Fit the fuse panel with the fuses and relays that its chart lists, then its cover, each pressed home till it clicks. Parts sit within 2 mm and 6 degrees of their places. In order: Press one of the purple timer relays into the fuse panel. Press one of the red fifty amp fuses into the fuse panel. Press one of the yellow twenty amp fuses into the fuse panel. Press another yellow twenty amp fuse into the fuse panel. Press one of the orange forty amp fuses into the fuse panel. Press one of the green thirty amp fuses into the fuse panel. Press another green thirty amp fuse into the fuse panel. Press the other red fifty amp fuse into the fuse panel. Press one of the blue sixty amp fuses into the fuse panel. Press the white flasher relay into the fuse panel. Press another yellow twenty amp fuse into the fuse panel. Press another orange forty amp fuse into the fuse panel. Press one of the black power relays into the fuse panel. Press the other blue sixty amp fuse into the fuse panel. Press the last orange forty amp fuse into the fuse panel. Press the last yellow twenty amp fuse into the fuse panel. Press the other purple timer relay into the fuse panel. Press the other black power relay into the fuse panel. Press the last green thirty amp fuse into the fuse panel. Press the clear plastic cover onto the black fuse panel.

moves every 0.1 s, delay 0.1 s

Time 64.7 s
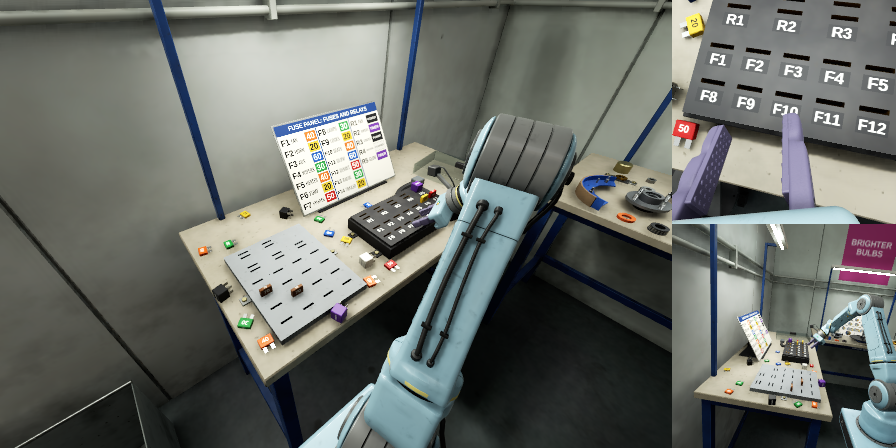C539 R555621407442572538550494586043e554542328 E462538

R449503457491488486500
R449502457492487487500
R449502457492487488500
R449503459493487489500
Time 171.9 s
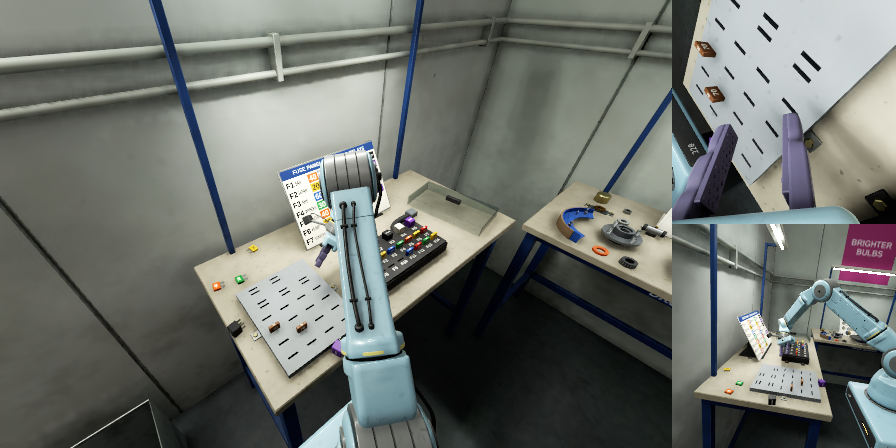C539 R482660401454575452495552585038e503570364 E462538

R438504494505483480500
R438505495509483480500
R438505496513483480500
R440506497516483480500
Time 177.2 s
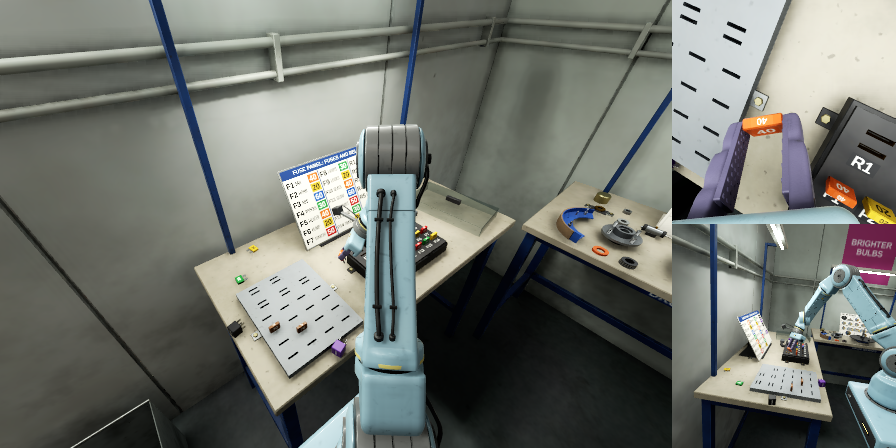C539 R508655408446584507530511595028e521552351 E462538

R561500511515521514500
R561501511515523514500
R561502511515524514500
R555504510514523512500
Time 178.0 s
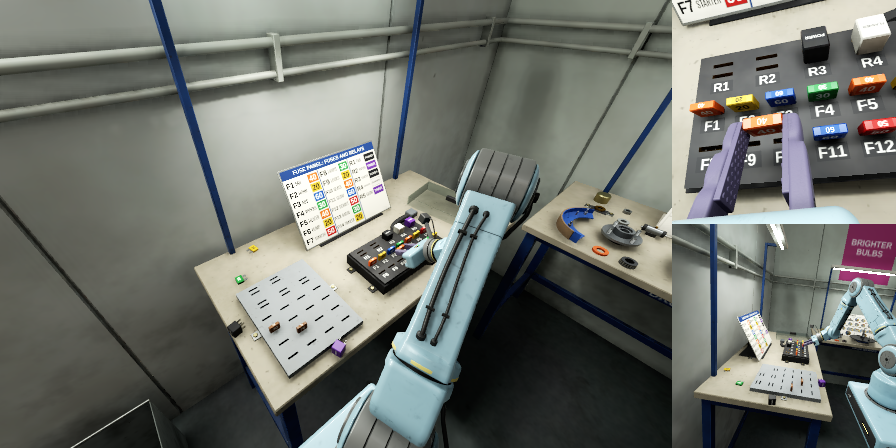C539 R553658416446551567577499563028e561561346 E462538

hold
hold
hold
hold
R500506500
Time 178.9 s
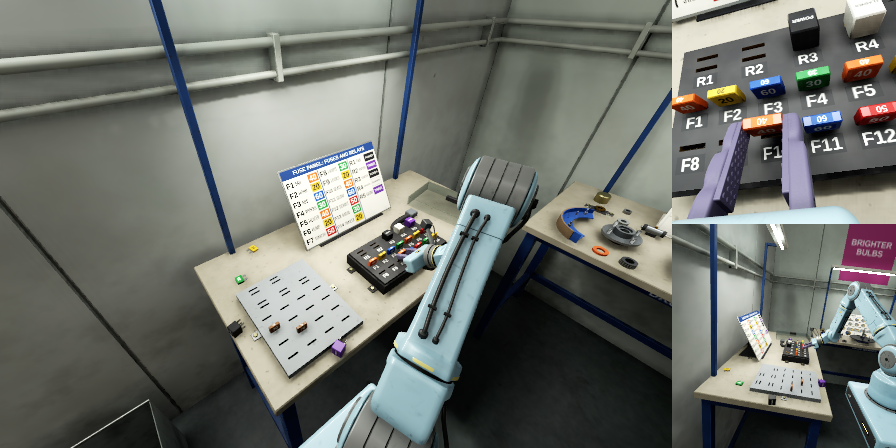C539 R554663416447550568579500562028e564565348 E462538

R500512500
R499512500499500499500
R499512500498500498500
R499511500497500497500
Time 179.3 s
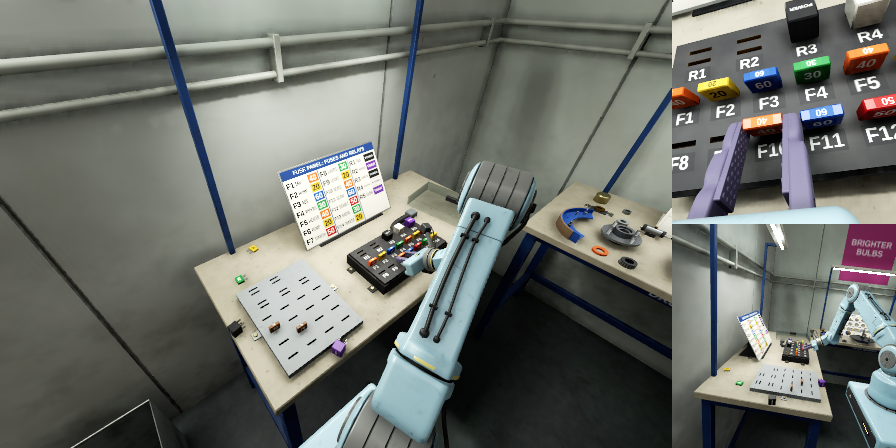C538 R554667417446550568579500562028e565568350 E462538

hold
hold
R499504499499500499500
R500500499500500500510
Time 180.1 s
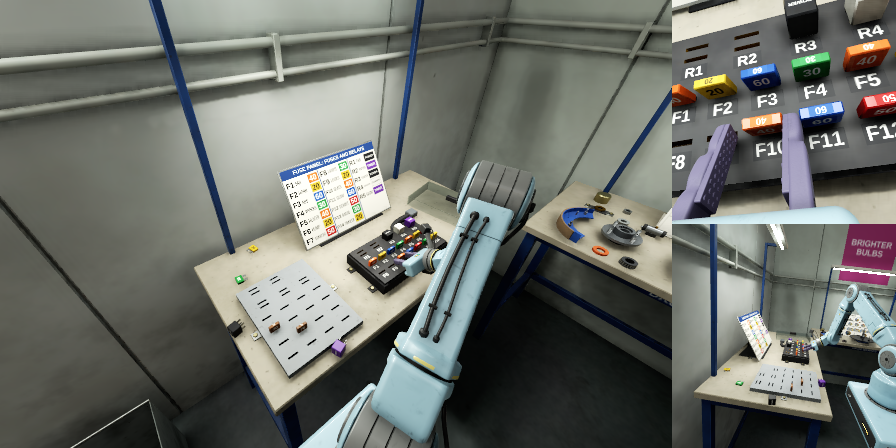C539 R554667416447551568579500562038e565568350 E462538

R502493497
R505486494
R509472489502499499500
R509460486505497496500e498471473
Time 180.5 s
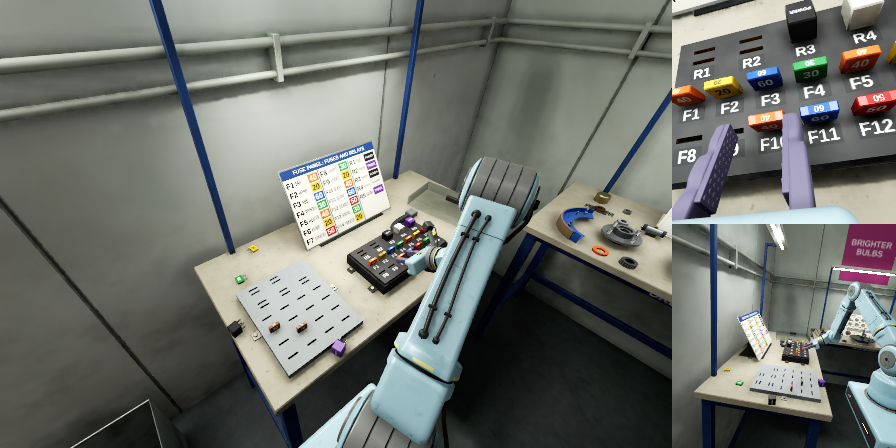C539 R556662414447551568579500562038e565565348 E462538

R498451488513490490500
R485449493520481483500
R475458499524475479500
R470467501526472478500
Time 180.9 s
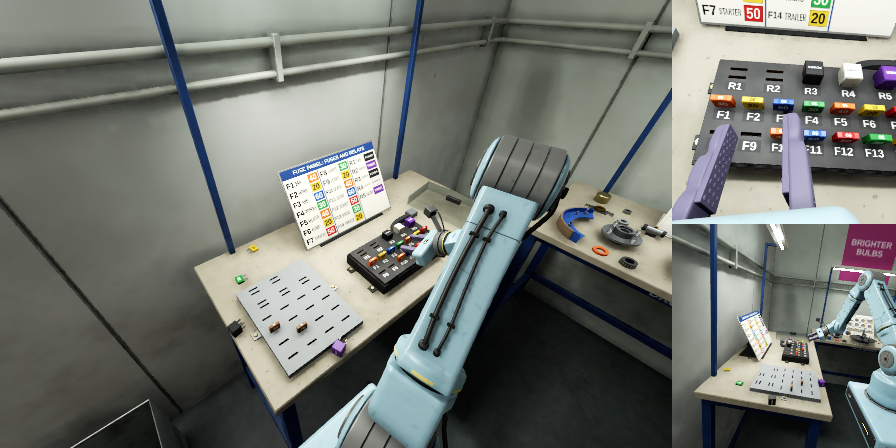C539 R553641410442546568561470573038e562552336 E462538

R467474503526471478500
R464479504526471478500
R461482505527471477500
R460485505526472477500
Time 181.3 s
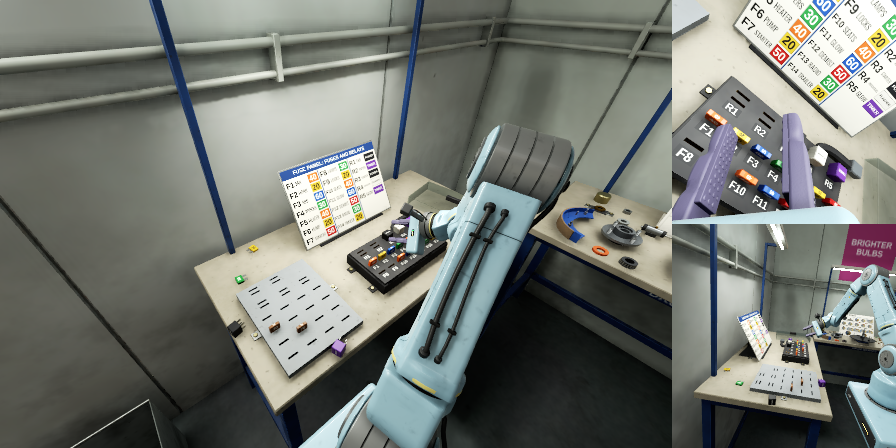C539 R538630411429543556511428568038e558547332 E462538

R457488506526471478500
R455490507525471479500
R453493509524471479500
R449494509523472480500
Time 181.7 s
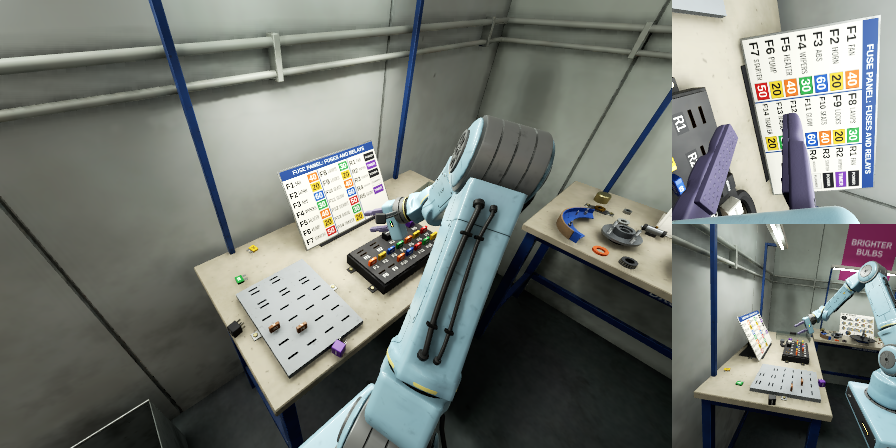C539 R518625414423549541460413528038e551545334 E462538

R446497510522471482500e483503513
R445499511520470483500
R445503512519470485500
R443505512518470486500
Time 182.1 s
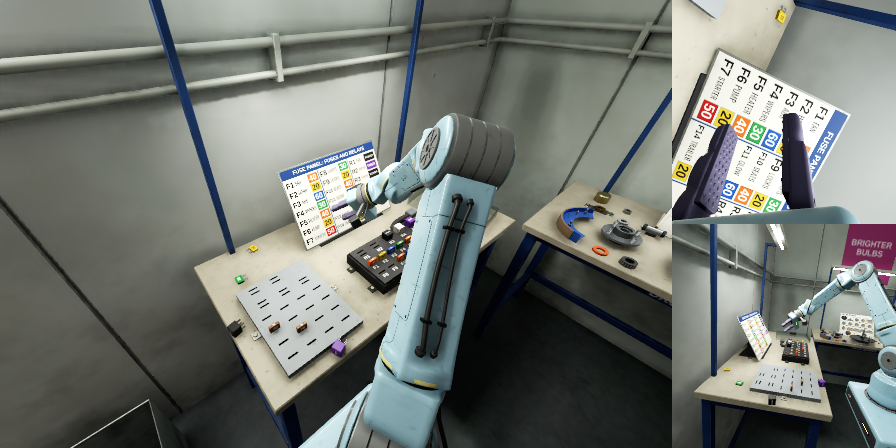C539 R494624419423560523436427476038e543546340 E462538

R446508511518469487500
R447510511518467487500
R451514511518467486500
R453516510519465486500
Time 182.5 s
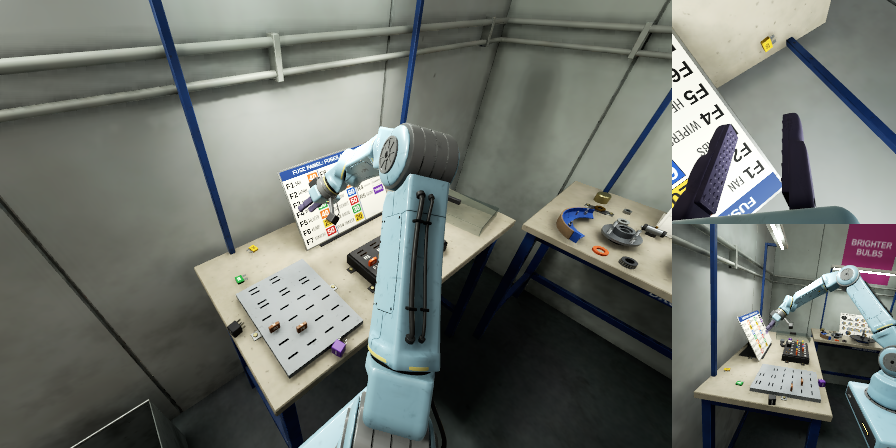C539 R471628424430571504448453429038e531553351 E462538

R457518510519464486500
R460520511518464485500
R462523510517464484500
R463526510517463484500
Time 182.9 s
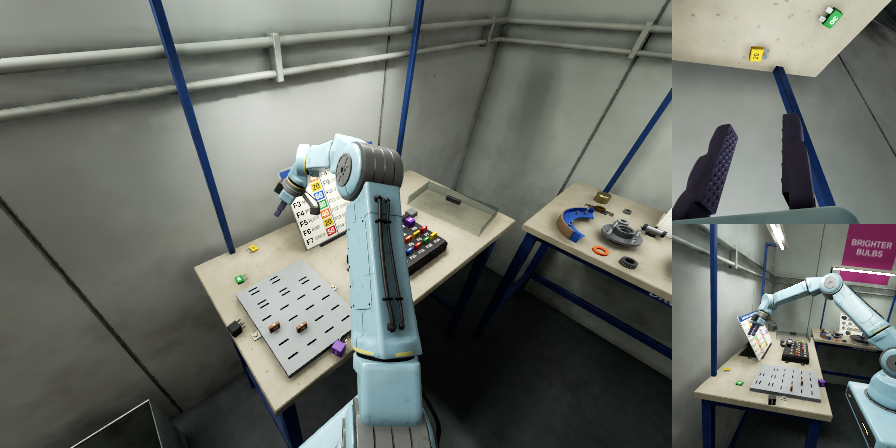C539 R452636428449586492490485402038e514564362 E462538

R466530510515463484500
R469535510514464484500
R470543509512466484500
R475548508510470485500
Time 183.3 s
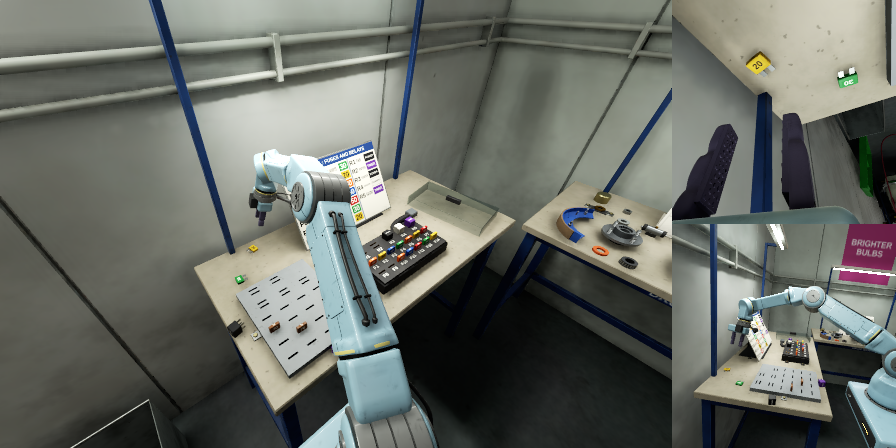C539 R437650433476597491544503410038e493581368 E462538

R482547506506479489500
R490541504502488494500
R497529502501494497500
R498518501
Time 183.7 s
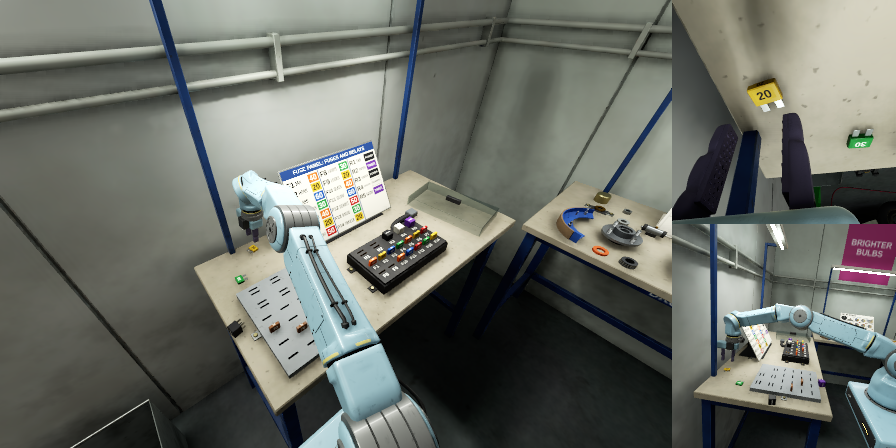C539 R430670435493600494568500426038e477602370 E462538

R500507500500500500500
hold
R500500500500500500500
R500500500
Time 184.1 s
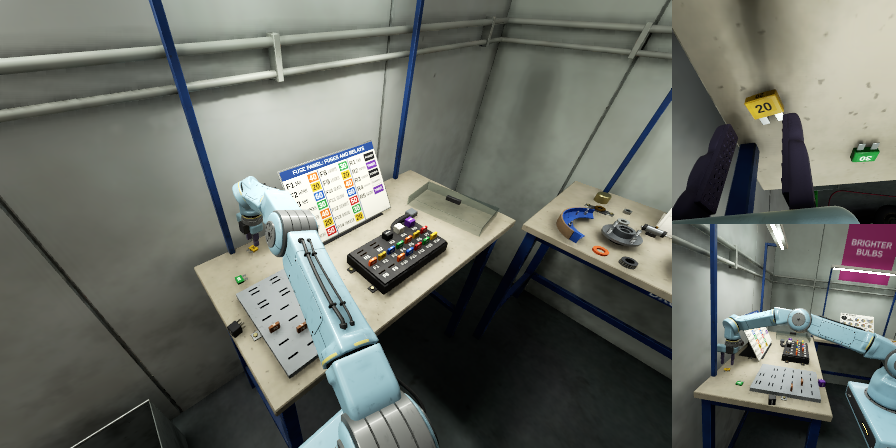C539 R430673435493600494568500427038e476605371 E462538

R500501500500499500500
R500506500500494500500
R499513500500490500500
R499516500500492500500
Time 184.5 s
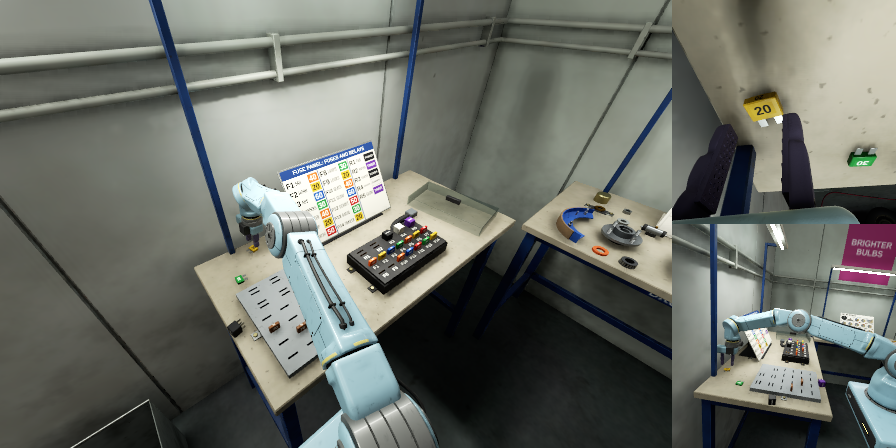C539 R429675435494600494573500432038e476606371 E462538

R500514500500496500500
R500510500
R499507500
hold
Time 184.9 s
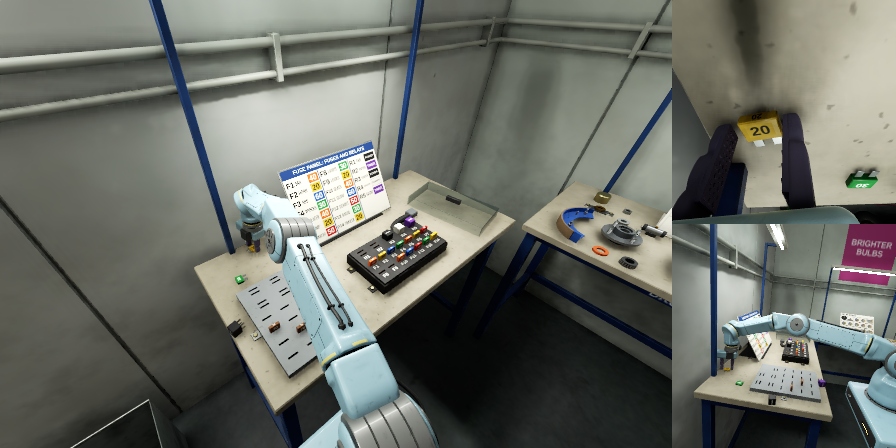C539 R429680435494600493577500436038e475611371 E462538

R500500500
hold
hold
R500500500500500500462
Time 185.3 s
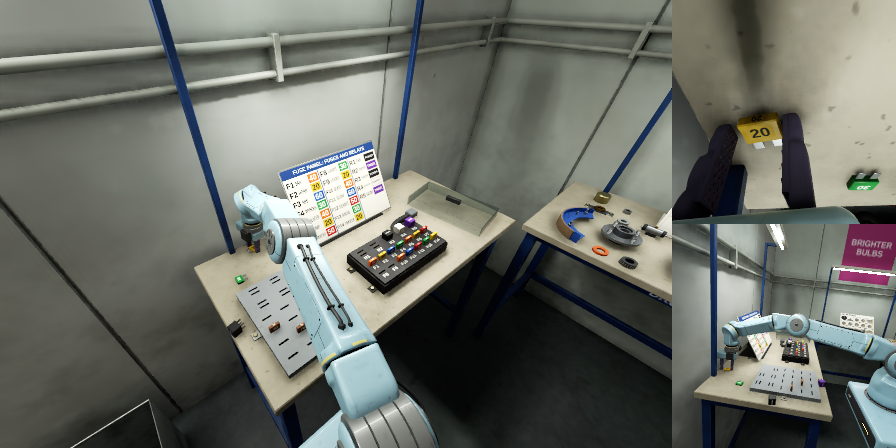C539 R429680435494600494577500436038e475611371 E462538

hold
hold
hold
hold
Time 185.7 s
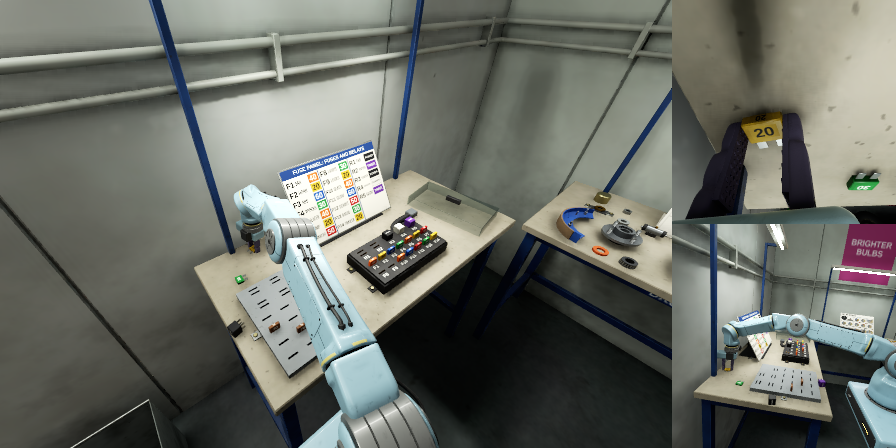C539 R429680435494600494577500436028e475611371 E462538

hold
R500497500
R500490500
R500477500
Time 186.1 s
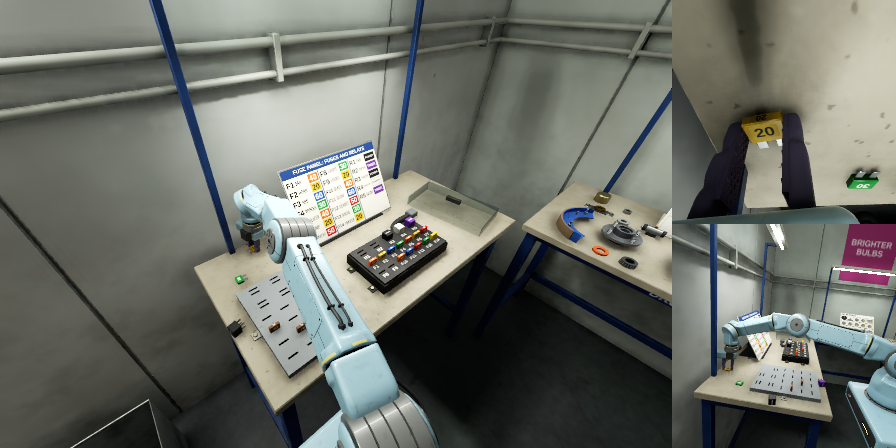C539 R429679435494600494577500436028e475611371 E462538

R500463500
R503451499499503502500
R508441497497509505500
R516441494492517508500
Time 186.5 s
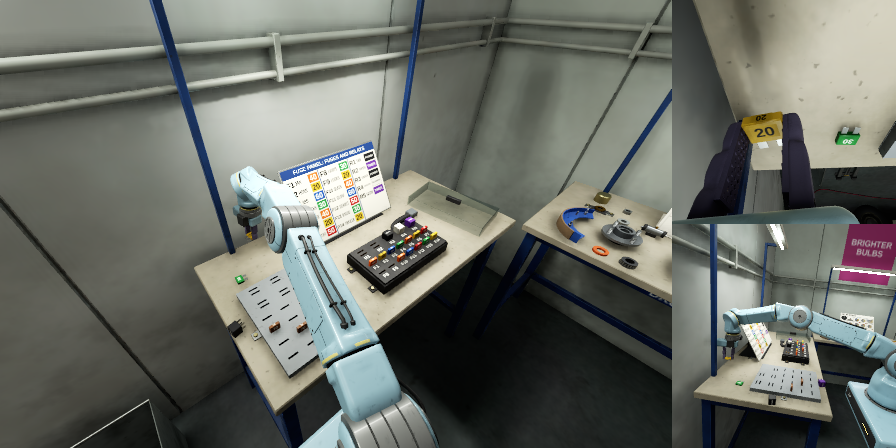C539 R430661434492599493574501433028e477602370 E462538

R522448491485524511500
R527457490480530512500
R531464489477533513500
R532469489475534513500
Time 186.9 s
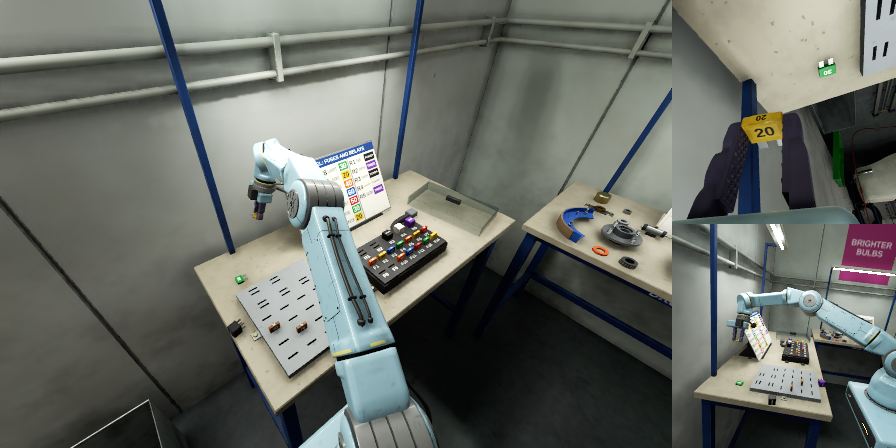C539 R440640431470593478543493410028e490586370 E462538

R534474489474534512500
R536478489474533511500
R538480489473532510500
R541483489472531509500
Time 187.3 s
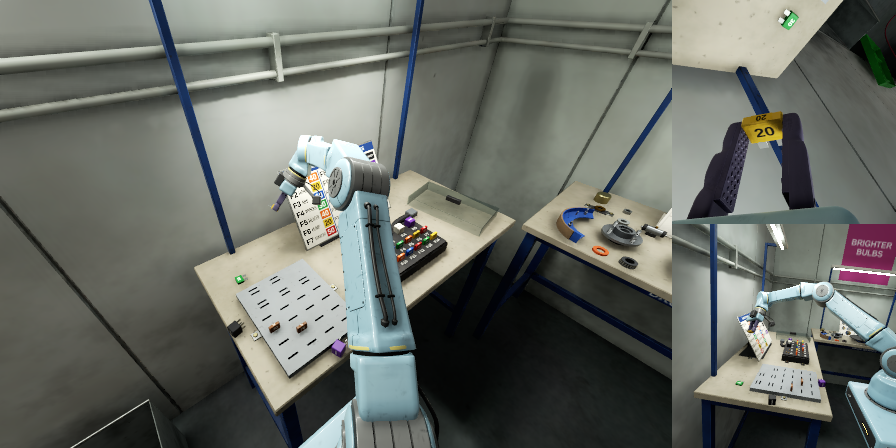C539 R455628426441574468499460408028e511574368 E462538

R544486489473530509500
R548488489473530509500
R549490489473528509500
R550494489472526510500
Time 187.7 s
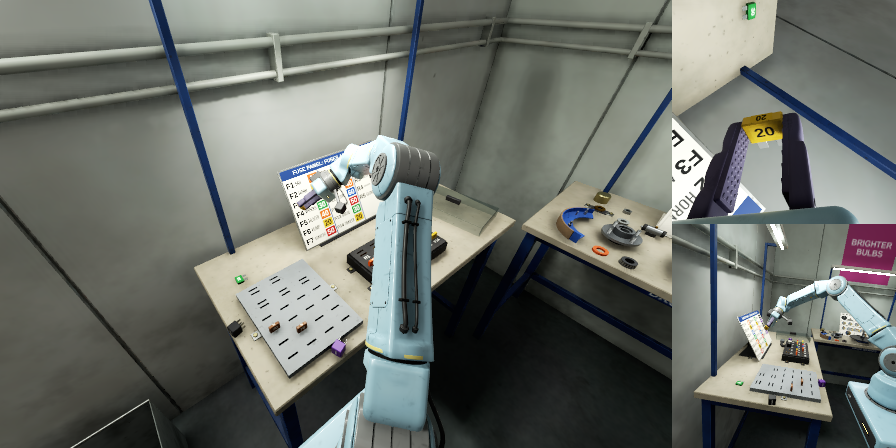C539 R475622421418552475471425441028e530565361 E462538

R551497488471524511500
R551500489470523512500
R548502490469523513500
R546505491468523514500
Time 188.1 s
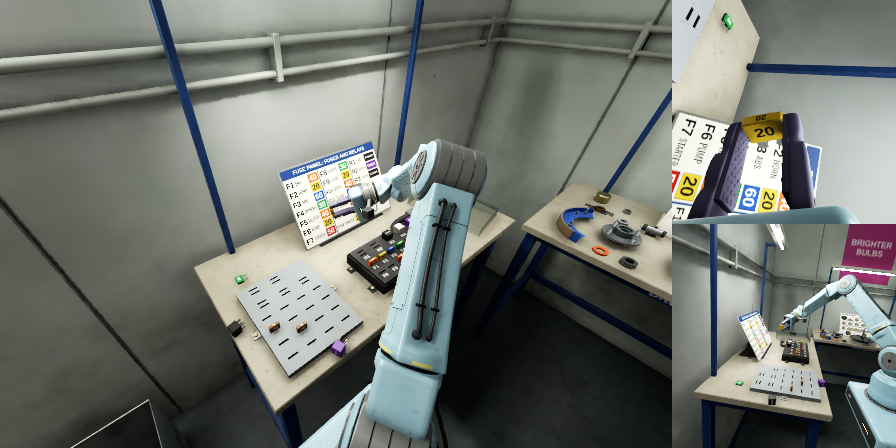C539 R498621416404528491473404492028e545561354 E462538

R543508492468522514500
R539510494467522515500
R538512495467523517500
R537515495467524517500
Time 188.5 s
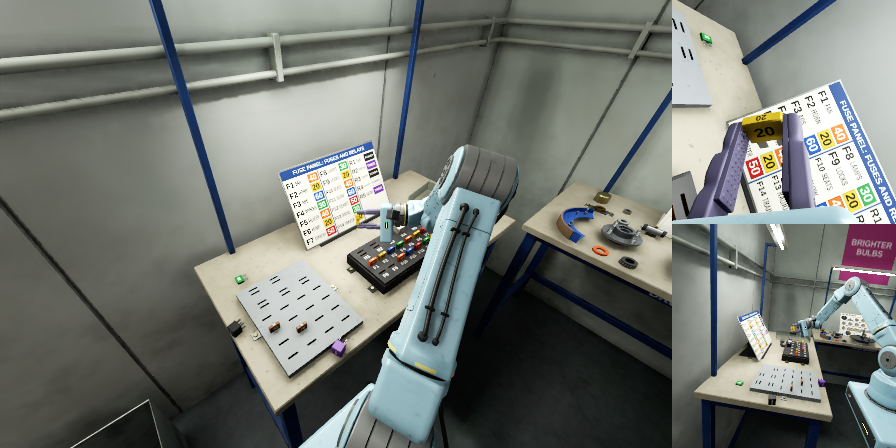C539 R516625413402507517501411546028e556561350 E462538

R535518496468524517500
R533521497469524518500
R533526497469525518500
R532532497469525518500
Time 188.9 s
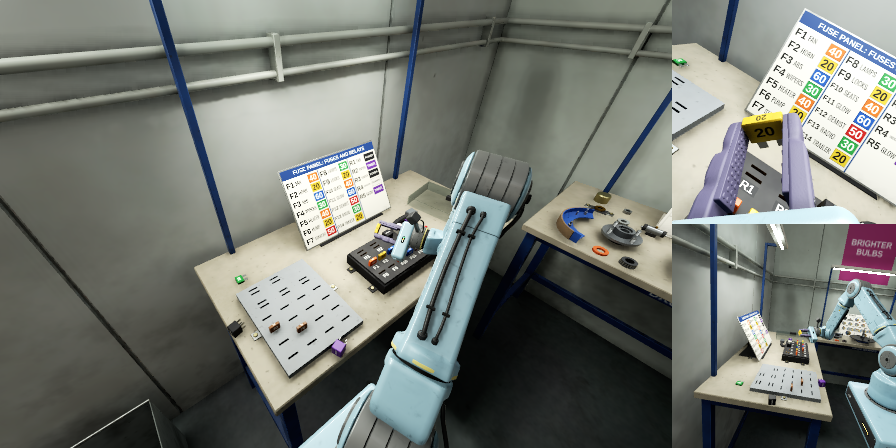C539 R532633411414499551544448573028e561563348 E462538

R529540497471524518500
R524543498476520515500
R516542498483513510500
R508533498490507506500
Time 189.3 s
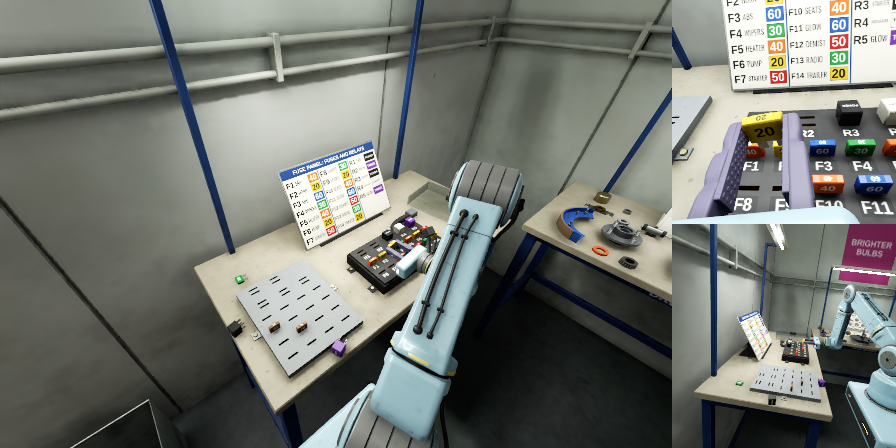C539 R544650410435506576575491565028e562569352 E462538

R503522500494504504500
R501512500
hold
hold
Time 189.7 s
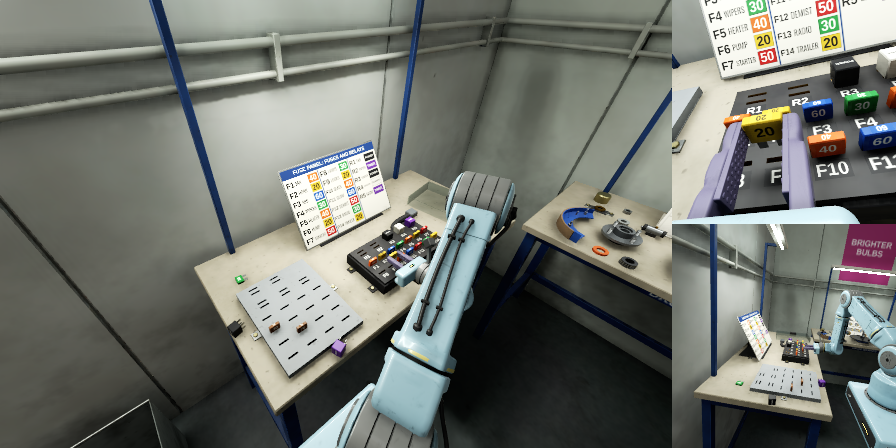C539 R546659410439509579579500562028e564576356 E462538

hold
hold
R500505500
R500511501501500501500
R500513501
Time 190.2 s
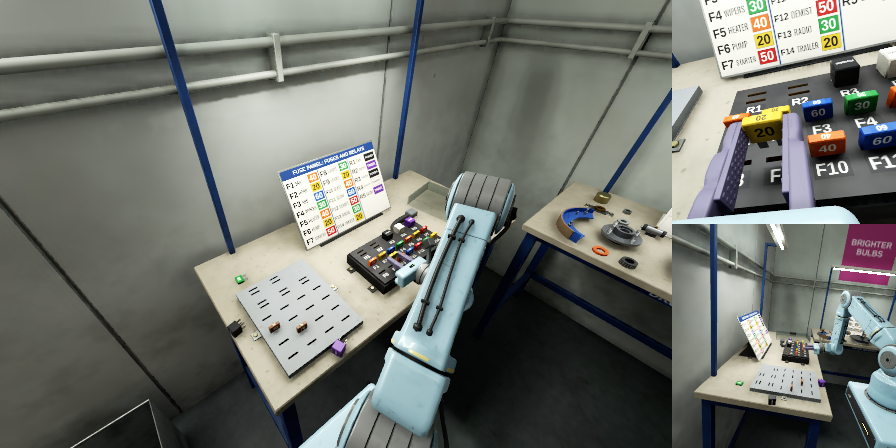C539 R546660410439509578579500562028e564576357 E462538

R500512500
R500512500
R500512500
R499512500499500499500
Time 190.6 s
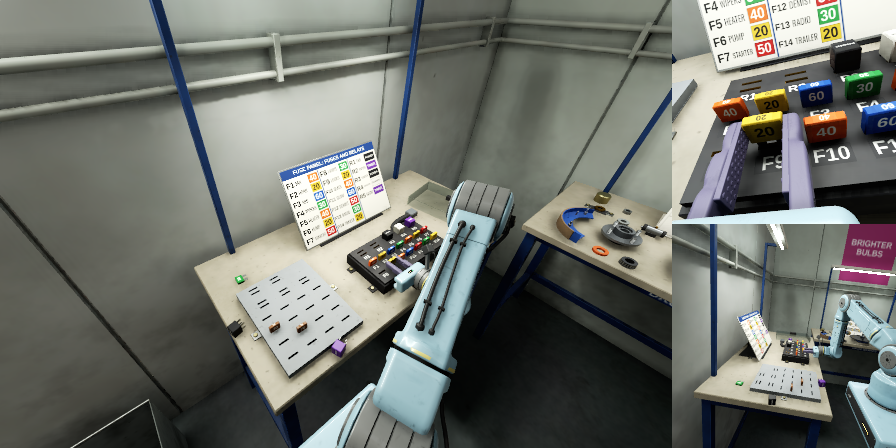C538 R546665410438507579579500562028e567582358 E462538

R499511500
R499510500498499498500
hold
hold
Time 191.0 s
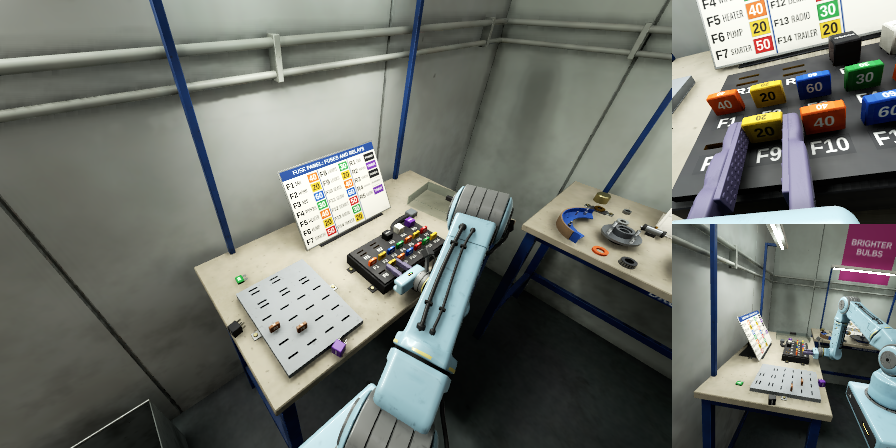C538 R546667411438507578578500562028e567584359 E462538

R499503500499500499500
R499500500500500499510
R499499500
hold
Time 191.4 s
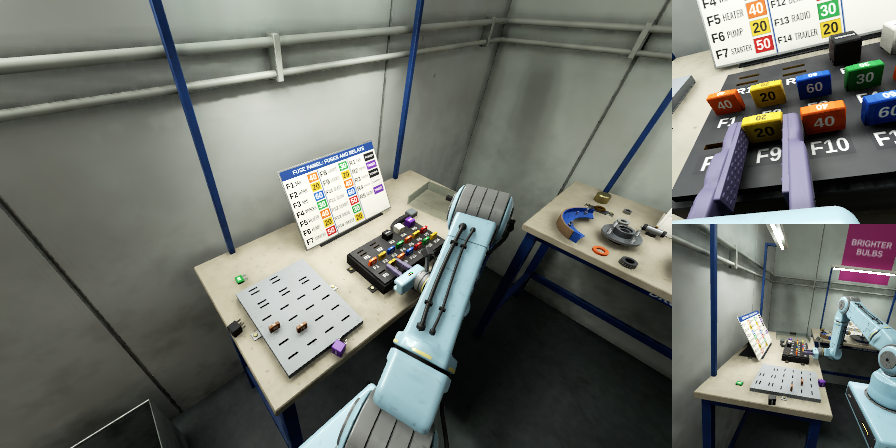C539 R546667410438507578578500562029e567584359 E462538

hold
R499499499
R502495496
R506490492500499498500
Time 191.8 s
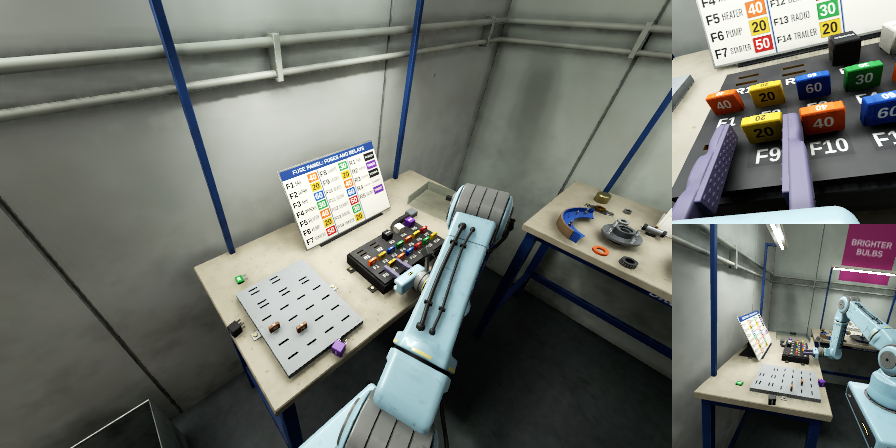C539 R546667410438507578579500562038e567584359 E462538

R508489488501497488500
R507493488501494475500
R505497491503490464500
R504500493504487458500
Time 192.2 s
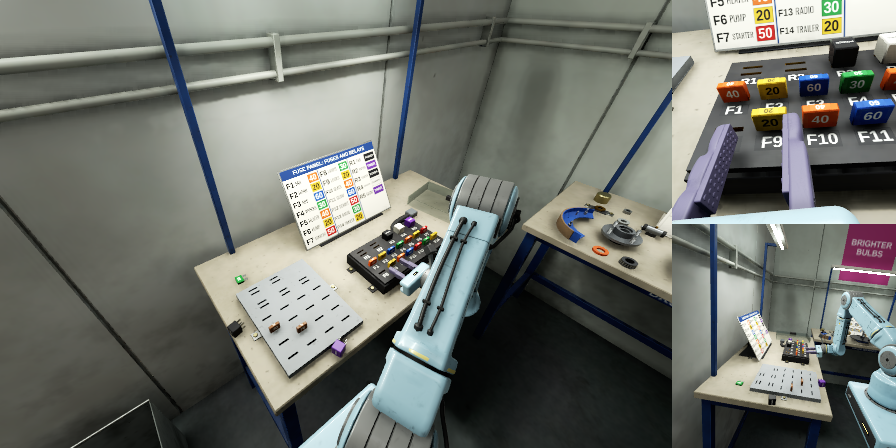C539 R549663406437519575574484566038e564575356 E462538

R504500493505485456500
R505500492506483456500
R506499491506483456500
R507498491506483456500
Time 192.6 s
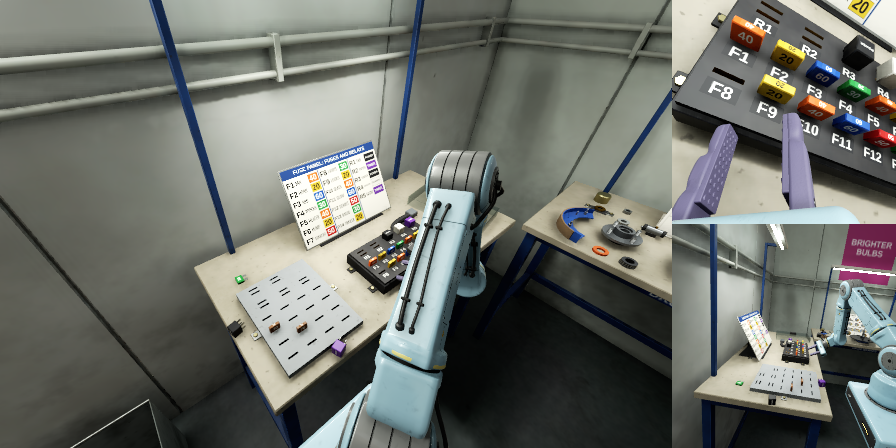C539 R551663402445553565532442575038e550562354 E462538

R508497491504482456500
R509497490501482456500
R508497490498482456500
R508497491495482456500
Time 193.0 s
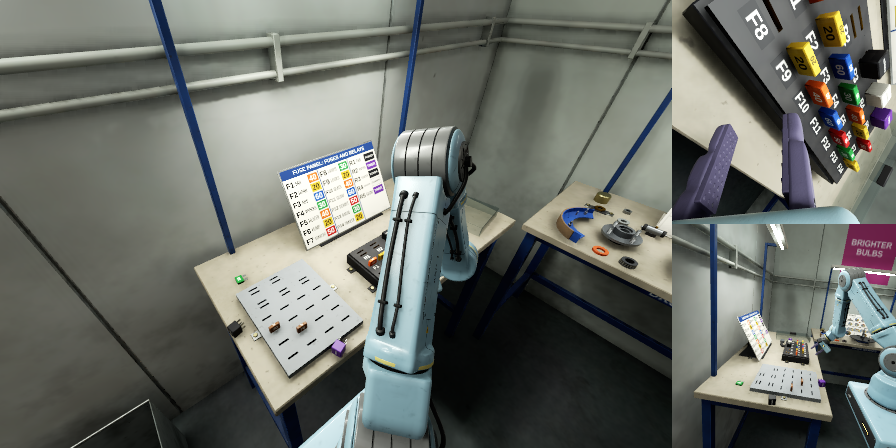C539 R555662398473577557468437571038e533552349 E462538

R508497493492483458500
R507497494491485461500
R506498495492489469500e453507503
R503499496493493479500
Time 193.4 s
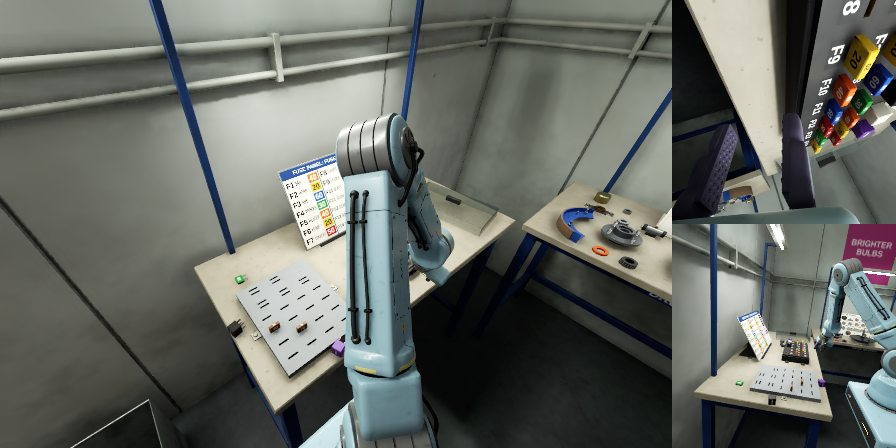C539 R558660394513588546422480560038e512549348 E462538

R502500498496496489500
hold
hold
hold
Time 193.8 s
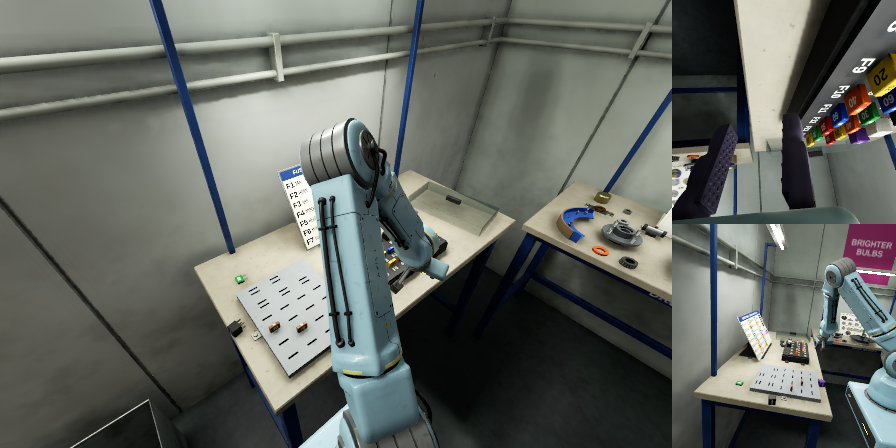C539 R559660393527587542416500554038e502551349 E462538

hold
hold
R500501500
hold
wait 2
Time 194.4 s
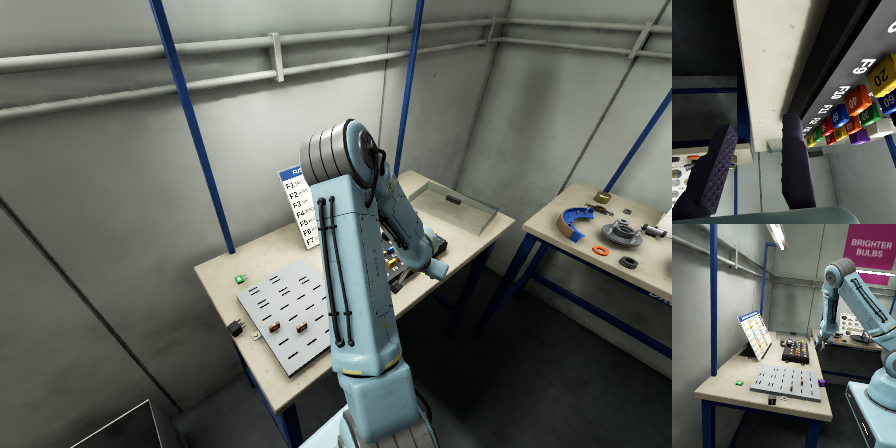C539 R559660393527587542416500555038e502551349 E462538

B500503500
B500510500
B500521500
B500532500
B500541500
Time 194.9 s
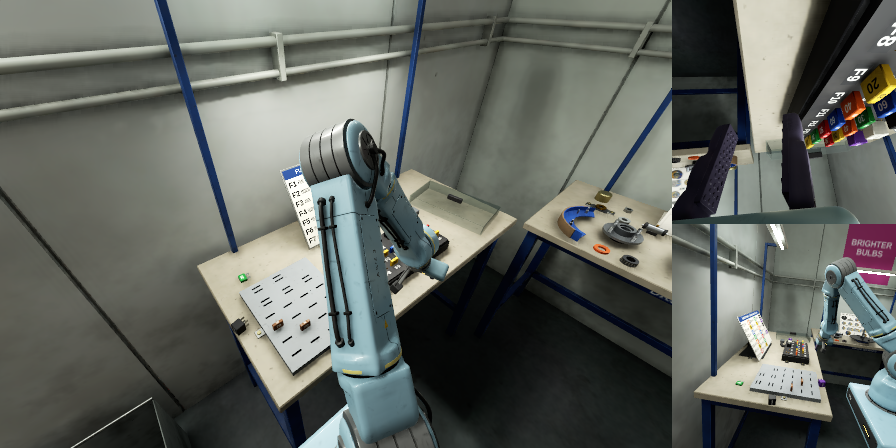C539 R559660393527587542416500555038e501551349 E462538

B499549500
B499556500
B500560500
B500563500
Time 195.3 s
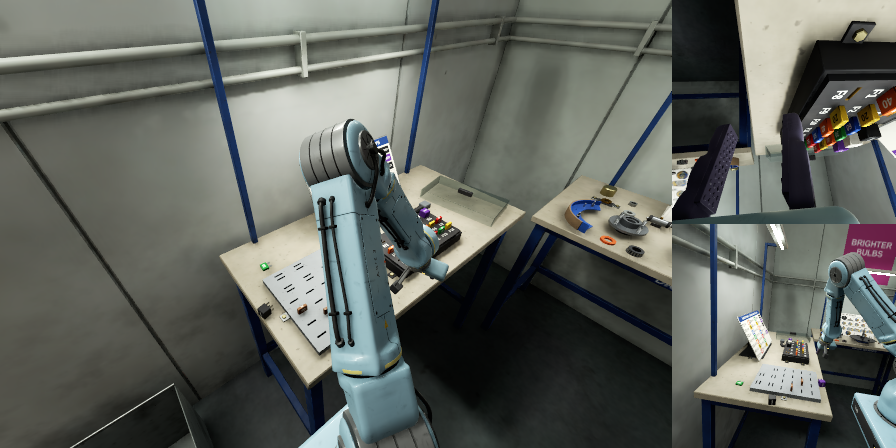C538 R559660393527587542416500555038e501551349 E462538

B500564500
B500562500
B500558500
B500553500
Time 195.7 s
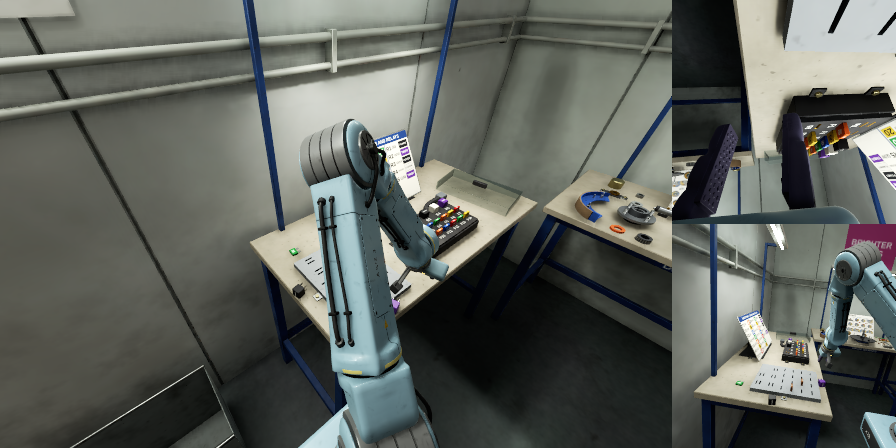C539 R559660393527587542416500555038e502551349 E462538

B500545501
B500537501
B500528500
B500517500
